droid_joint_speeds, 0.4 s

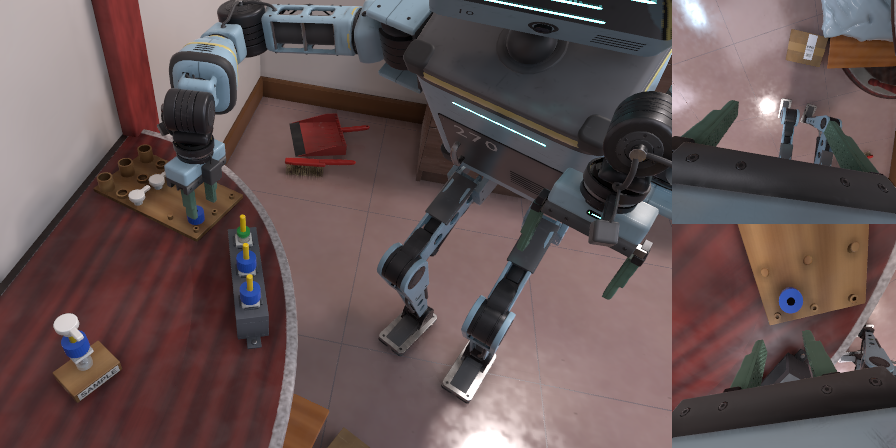R joints 102 70 -68 106 81 -90 115, 499 -404 88, 0 0 -100, -98 -18 0, 46. L joints 151 53 -83 131 116 -99 81, 380 206 297, 0 0 -100, 0 -100 0, 110. Torso joints 210. Base. Camera 961 229 805, -59 -40 -70, -63 77 9

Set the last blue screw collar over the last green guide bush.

[-0.16, 0.16, -0.02, -0.11, -0.01, 0.21, -0.30, 0.58, 0.00, 0.00, 0.00, 0.00, 0.00, 0.00, 0.00, 0.00, 0.000, 0.000, 0.000, 0.000]
